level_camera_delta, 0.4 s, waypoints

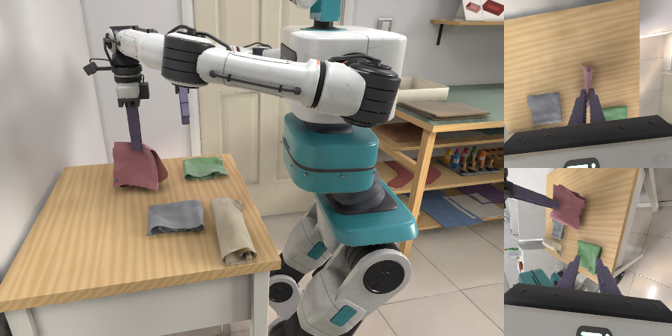R -207 332 1120, 15 74 -65, -17 67 72, 39. L -299 341 901, -1 100 2, -22 -2 98, 8. Base. Camera 1270, 0 41 91, 100 0 0

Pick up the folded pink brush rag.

R500500500 L507462505497500499499
